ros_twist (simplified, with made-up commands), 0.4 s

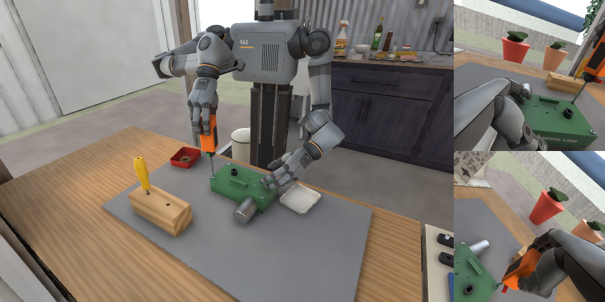R 612 7 253, 2 -1 -100, 99 10 2, 36, tips 17 20 123, 26 72 125, 6 73 125, -14 43 56. L 550 179 85, 9 -79 -61, -100 -10 -2, 80, tips 17 1 124, 28 -95 125, 6 -95 124, -13 -40 66. Camera 1143 325 548, -76 -38 -53, -42 91 -4

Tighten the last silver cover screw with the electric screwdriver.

right_twist: {linear: {x: 0.000, y: 0.002, z: -0.001}, angular: {x: 0.00, y: 0.01, z: -0.06}}
right_gripper: {position: 0.020}
right_thumb: {thumb_x: 0.000, thumb_y: 0.000, thumb_z: 0.000}
right_index: {index_x: 0.000, index_y: 0.000, index_z: 0.000}
right_middle: {middle_x: 0.000, middle_y: 0.000, middle_z: 0.000}
right_ring: {ring_x: 0.000, ring_y: 0.000, ring_z: 0.000}
left_twist: {linear: {x: 0.000, y: 0.000, z: 0.000}, angular: {x: 0.00, y: 0.00, z: 0.00}}
left_gripper: {position: 0.079}
left_thumb: {thumb_x: 0.000, thumb_y: 0.000, thumb_z: 0.000}
left_index: {index_x: 0.000, index_y: 0.000, index_z: 0.000}
left_middle: {middle_x: 0.000, middle_y: 0.000, middle_z: 0.000}
left_ring: {ring_x: 0.000, ring_y: 0.000, ring_z: 0.000}
